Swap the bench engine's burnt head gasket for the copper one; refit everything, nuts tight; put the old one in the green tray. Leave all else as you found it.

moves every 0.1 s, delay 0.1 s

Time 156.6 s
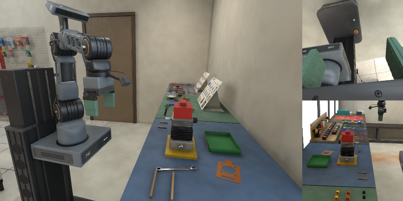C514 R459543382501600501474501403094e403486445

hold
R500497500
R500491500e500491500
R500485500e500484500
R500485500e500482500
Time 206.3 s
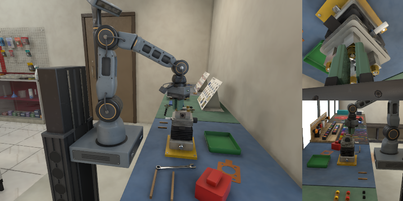C514 R533560443500600500417500556012e454479441

R500500500500443501500
R500500499500441501500
R500500499500441501500
R501500499500441500500
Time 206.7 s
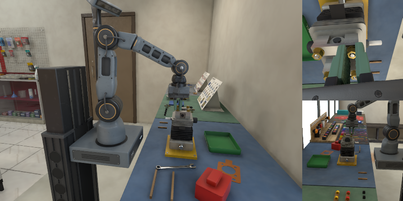C514 R533560443500600500401500485012e453479441

R501500499500441501500
R501500500500441501500
R501500500500440500500
R502500500500440500500
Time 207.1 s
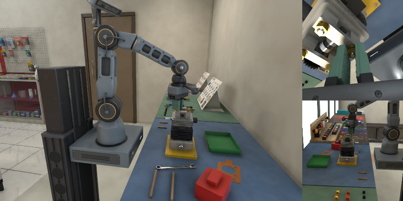C514 R532560443500600500447500415012e453479441

R502500500500441500500
R502500500500441500500
R502500500500441500500
R502500501500441500500
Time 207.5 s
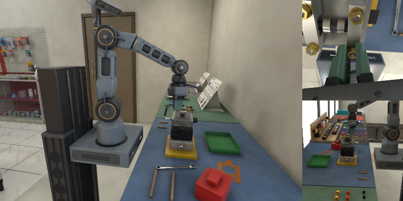C514 R532560442500600500542500409012e453479441

R502500501500441500500
R502500501500440500500
R501500501500440500500
R501500501500441501500
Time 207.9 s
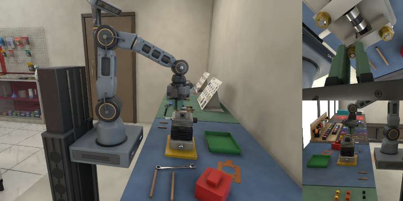C514 R532560442500600500593500464012e453479441

R501500502500441501500
R501500502500441501500
R501499502500441500500
R500499502500440501500
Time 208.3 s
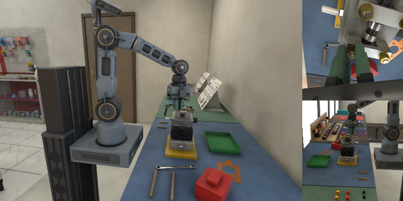C514 R533560442500600500588500547012e454479441

R500499501500440501500
R500499501501445501500
R500500501501465500500
R500500501500487500500
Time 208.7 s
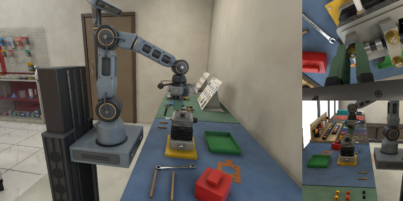C514 R533560442500600500523500597012e454479441

R500500501500498500500
hold
R500500501500500500510
R499500501500500500508
hold
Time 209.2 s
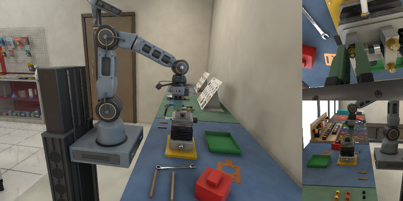C514 R533560443500600500520500598016e453479441

hold
hold
hold
R500500500500505500500
R500499500500525500500
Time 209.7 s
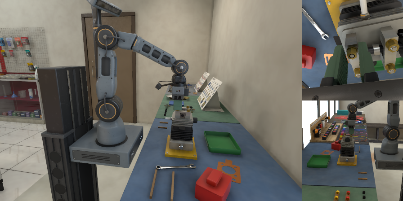C514 R533560443500600500521500598020e453479441

R501500500500546500500
R501500500500557500500
R500500500500559499500
R500500499500559499500
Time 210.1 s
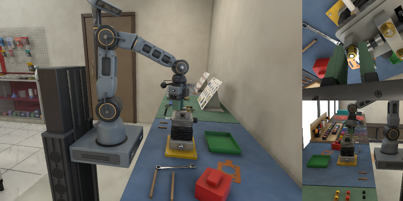C514 R533560443500600500584500555020e454479441

R500500500500559499500
R500500500500559500500
R500500500500559500500
R500500500500560499500
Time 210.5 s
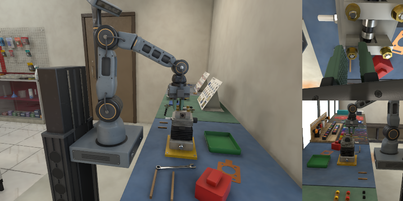C514 R533560443500600500596500471020e454479441

R500500500500560499500
R500500500500559500500
R500500500500559500500
R500500500500559499500
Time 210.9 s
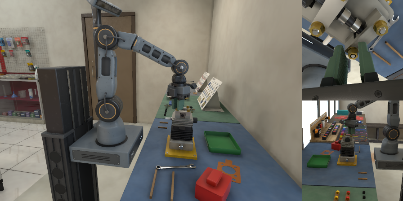C514 R533560443500600500539500408020e454479441

R500500500500559499500
R500500500500559499500
R500500499501560499500
R500499500501560499500
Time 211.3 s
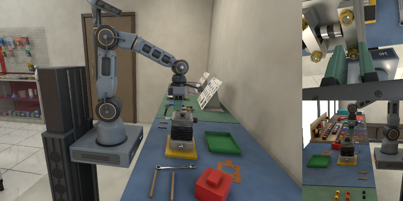C514 R533560443500600500455500411020e453479441

R500499500500559500500
R500500500500559500500
R500501500500559500500
R500500500500559499500
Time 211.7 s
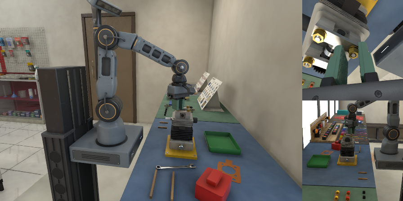C514 R533560443500600500403500477020e454479441

R500500500500559499500
R500500500500559499500
R500500500500556500480
R500500500500535500500
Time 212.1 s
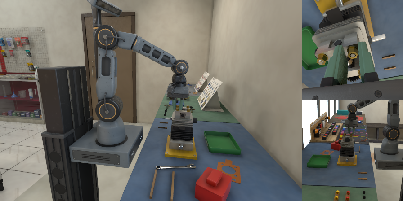C514 R533560443500600500414500550020e454479441

R500500500500513500500
hold
hold
hold
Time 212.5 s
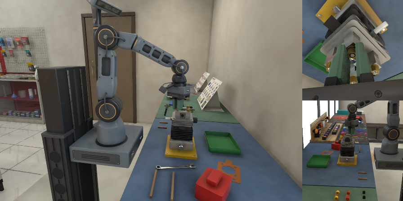C514 R533560443500600500426500567012e454479441

R500500500500496500500
R500500500500476500500
R500500500500454500500
R500500500500443500500
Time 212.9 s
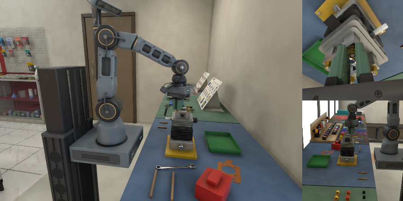C514 R533560443500600500408500539012e454479441

R500499500500441501500
R500499500500441501500
R501499500500441501500
R501500500500440500500
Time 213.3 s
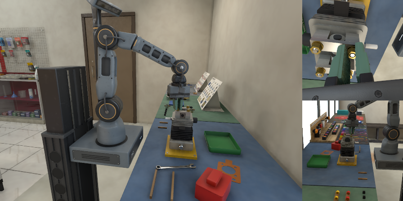C514 R532560443500600500411500455012e453479441

R501499500500440500500
R501499500500441500500
R501499500500441501500
R501499500500441501500
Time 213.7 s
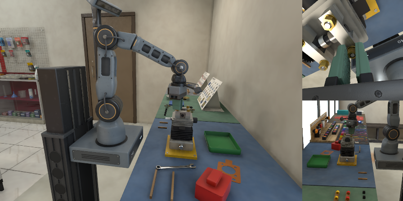C514 R532560443500600500467500405012e453479441

R502499500500441500500
R502499500500441500500
R502499501500440500500
R502499501500440500500
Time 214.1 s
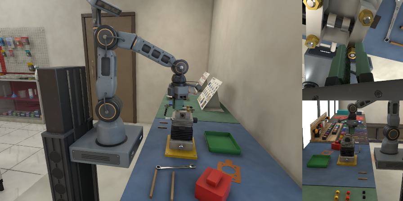C514 R532560442500600500561500420012e453479441

R501499501500441500500
R501499501500441501500
R501499501500441501500
R501499501500441501500
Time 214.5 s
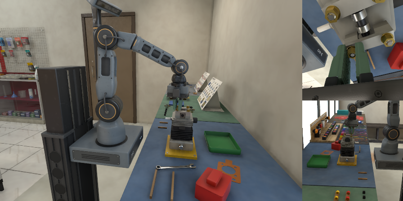C514 R533560442500600500600500495012e453479441

R501499501500441500500
R501499501500440501500
R500499501500440501500
R500499501501441501500
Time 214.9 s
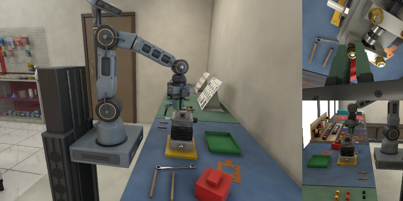C514 R533560442500600500568500574012e453479441

R500499501501445501500
R500500501500465500500
R500500501500487500500
hold
